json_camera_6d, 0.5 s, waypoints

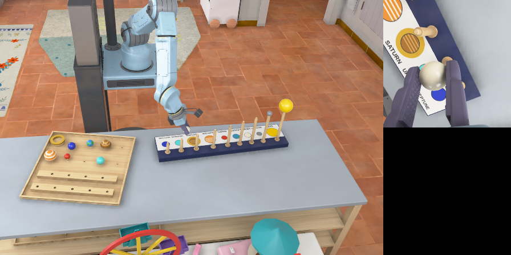R -21 14 1586, 38 72 58, -6 64 -76, 28. Camera 1199, 5 -76 -65
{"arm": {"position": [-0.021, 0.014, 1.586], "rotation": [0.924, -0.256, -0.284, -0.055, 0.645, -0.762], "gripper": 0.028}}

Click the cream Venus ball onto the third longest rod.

{"arm": {"position": [0.162, -0.047, 1.595], "rotation": [0.924, -0.259, -0.283, -0.054, 0.644, -0.763], "gripper": 0.001}}
